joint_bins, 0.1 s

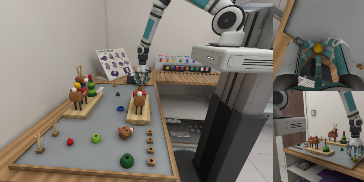R joints 37 49 109 0 22 -20, 447 -289 916, 0 0 -100, 96 -28 0, 38, tips 0 -27 146, 26 -8 146, 16 22 146, -16 22 146, -26 -8 146. Torso joints 860. Base. Camera 444 677 1249, 4 -92 -39, -100 -6 3

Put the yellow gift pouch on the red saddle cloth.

128 128 128 128 128 128 56 128 131 128 125 129 128 126 126 128 130 126 128 131 129 127 128 128 128 128
